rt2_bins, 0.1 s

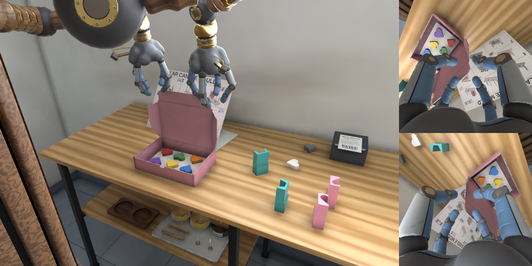R 565 -174 1082, 18 2 -98, -10 100 0, 59, tips 0 -39 179, 39 0 179, 0 39 179, -39 0 179. L 567 69 1087, 17 -1 -99, 4 100 0, 60, tips 0 40 179, 39 0 179, -1 -39 179, -39 0 179. Base. Camera -242 -589 1425, 76 45 -47, 48 -87 -4

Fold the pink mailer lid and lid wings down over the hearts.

0 130 112 121 131 122 125 172 128 128 128 128 128 128 128 128 128 128 128 128 130 120 133 127 129 144 140 128 133 128 133 128 128 129 124 128 123 128 128 128 128 128
